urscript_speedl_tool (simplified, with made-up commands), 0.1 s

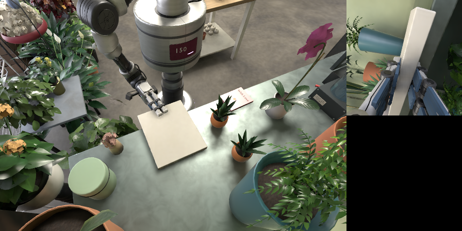R -63 623 416, 56 1 -83, 0 100 1, 21. Camera 1534, -2 84 54, 100 2 0

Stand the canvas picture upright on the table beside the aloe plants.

speedl(in_tool([0.000, -0.099, 0.010, -0.35, 0.01, 0.05]), a=5)
rq_move(224)
